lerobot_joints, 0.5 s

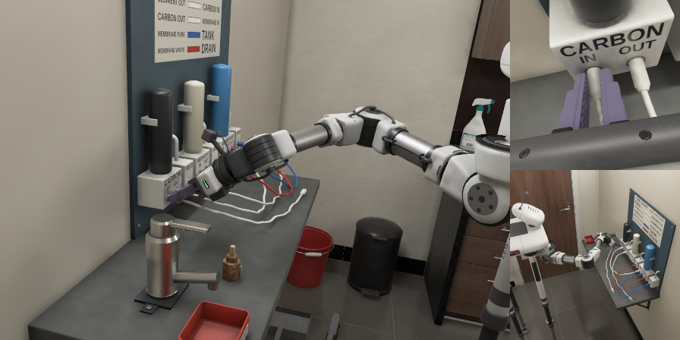R joints 52 99 -91 111 -136 64 77, 890 17 107, 83 -4 -56, -6 -100 -1, 13. Torso joints 580. Camera 568 839 466, 17 -93 -31, -98 -20 7
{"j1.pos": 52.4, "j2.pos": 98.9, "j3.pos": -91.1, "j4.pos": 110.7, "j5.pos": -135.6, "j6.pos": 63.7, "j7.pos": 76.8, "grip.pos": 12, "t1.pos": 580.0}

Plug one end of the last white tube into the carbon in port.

{"j1.pos": 52.7, "j2.pos": 98.9, "j3.pos": -91.1, "j4.pos": 111.5, "j5.pos": -136.0, "j6.pos": 63.9, "j7.pos": 77.2, "grip.pos": 23, "t1.pos": 580.0}
